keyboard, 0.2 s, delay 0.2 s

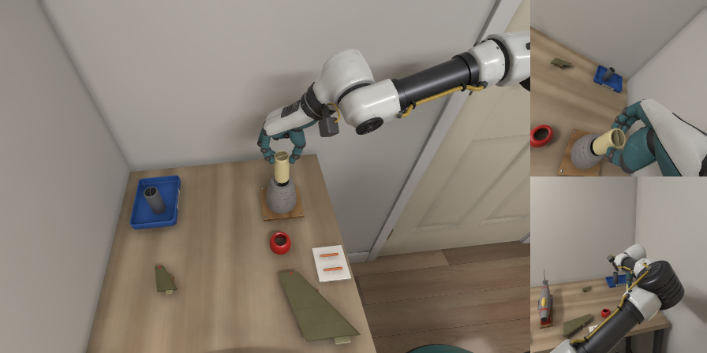R 23 478 460, 0 100 0, -98 0 21, 26, tips 15 26 124, 24 67 125, 6 67 125, -10 43 56, -22 41 51. Base. Camera 652, -2 76 65, 100 3 0

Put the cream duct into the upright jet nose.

> f17 x15
